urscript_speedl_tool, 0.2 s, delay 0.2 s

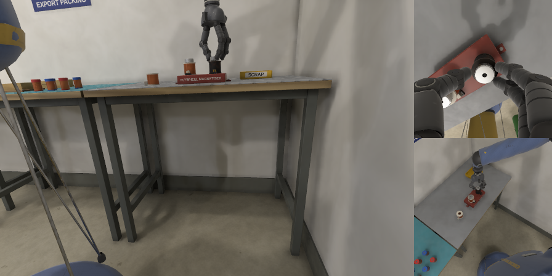R 33 -64 914, 0 100 1, 69 0 -73, 40, tips 0 -32 176, 15 30 178, -15 31 178. Base. Camera 845, -2 31 95, 100 5 0

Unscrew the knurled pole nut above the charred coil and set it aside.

speedl(in_tool([0.004, 0.002, 0.000, 0.00, 0.00, 1.95]), a=5)
rq_move(187)
set_thumb([0.000, 0.000, 0.000])
set_index([0.000, 0.000, 0.000])
set_middle([0.000, 0.000, 0.000])
set_base([0.000, 0.000, 0.00])
